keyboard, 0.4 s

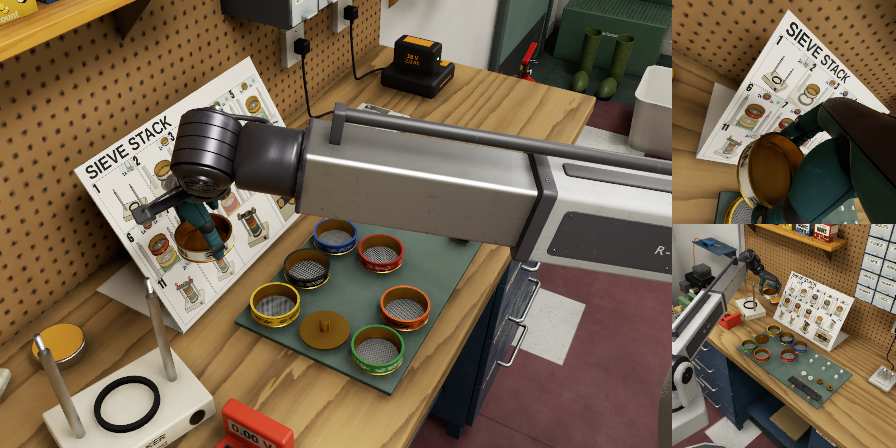R -181 576 673, 13 99 8, -54 0 84, 72, tips 15 4 122, 24 91 122, 6 91 123, -8 29 64, -17 31 56. Base. Camera 794, 0 64 77, 100 0 0

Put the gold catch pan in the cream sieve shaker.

> a58 r46 s58 q8 x15
